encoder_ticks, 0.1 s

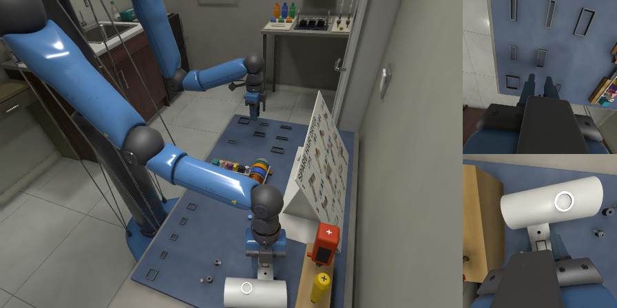R joints 4 31 54 -13 -80 72, 625 -307 894, 7 -23 -97, -96 -27 0, 39. L joints 10 0 109 0 -109 -10, 424 274 953, 0 0 -100, -1 -100 0, 22. Torso joints 806. Base. Camera 691 -586 1566, -31 67 -68, 93 35 -8
2096,2401,2657,1897,1140,2867,39,2158,2046,3290,2048,808,1932,22,806,0,0,2048

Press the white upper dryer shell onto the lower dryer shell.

2050,2315,2825,1917,1067,2775,28,2158,2046,3290,2049,809,1932,22,806,0,0,2048
